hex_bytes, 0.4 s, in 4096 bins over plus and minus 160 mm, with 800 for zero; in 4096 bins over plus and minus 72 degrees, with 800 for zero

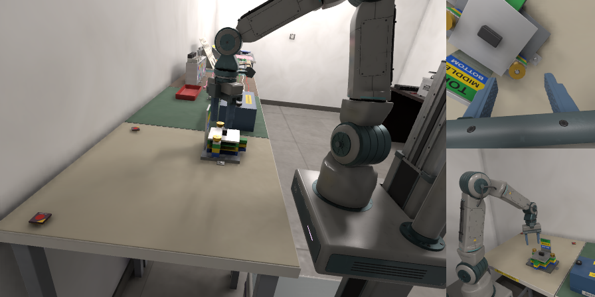R 19 261 744, -1 100 0, 62 0 -78, 60. Camera 393, 4 43 90, 100 -10 0

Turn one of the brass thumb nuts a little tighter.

91399350880080080073B
